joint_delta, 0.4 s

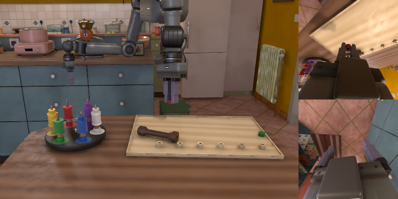R joints 11 0 2 89 0 -100 -2, 497 -261 838, 0 0 -100, 0 -100 0, 94. L joints -3 1 67 121 8 -110 137, 172 623 958, 6 19 -98, -52 84 13, 19. Torso joints 498. Base. Camera 484 1438 1247, -26 -91 -31, -96 28 -1

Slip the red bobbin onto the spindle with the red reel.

R500500500499500501500500 L539525411479459500481496 B500500500
